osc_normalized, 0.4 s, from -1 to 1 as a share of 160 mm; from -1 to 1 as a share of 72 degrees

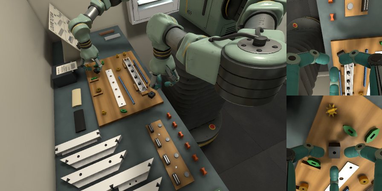R 590 -201 809, 0 0 -100, -100 3 0, 41, tips 0 -29 133, 25 14 133, -25 14 133. L 349 169 905, 0 0 -100, 91 42 0, 21, tips 0 18 132, 16 -9 132, -16 -9 133. Base. Camera 550 561 1368, -18 -62 -77, -92 38 -8

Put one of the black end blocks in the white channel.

[-0.001, 0.000, -0.074, 0.000, 0.000, 0.000, 0.43, 0.000, 0.000, 0.000, 0.000, 0.000, 0.000, 0.000, 0.000, 0.000, 0.000, 0.000, 0.000, 0.000, 0.000, 0.000, 0.70, 0.000, 0.000, 0.000, 0.000, 0.000, 0.000, 0.000, 0.000, 0.000, 0.000, 0.000, 0.000]
